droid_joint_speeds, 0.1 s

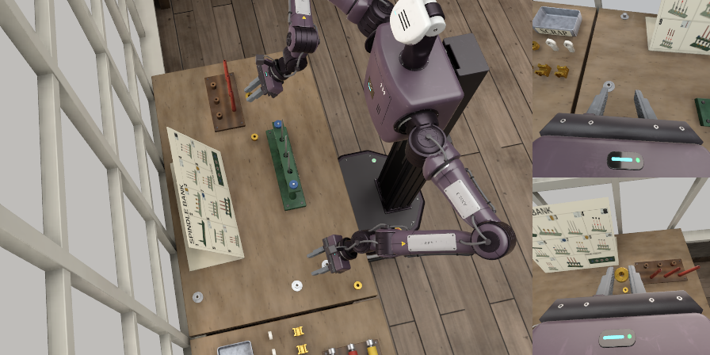R joints 109 46 -95 131 -84 -28 -6, 503 -143 318, 70 0 -71, 0 -100 0, 25. L joints 83 109 -125 128 -4 -23 -99, 411 397 112, 71 0 -70, 0 -100 0, 48. Torso joints 770. Base. Camera 608 769 1744, -6 -39 -92, -98 21 -2

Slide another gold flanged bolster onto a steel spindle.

[0.03, 0.00, 0.01, 0.06, -0.04, 0.01, 0.07, 1.00, -0.02, 0.06, 0.00, 0.04, 0.03, 0.01, -0.04, 0.57, 0.000, -0.151, 0.086, 0.00]
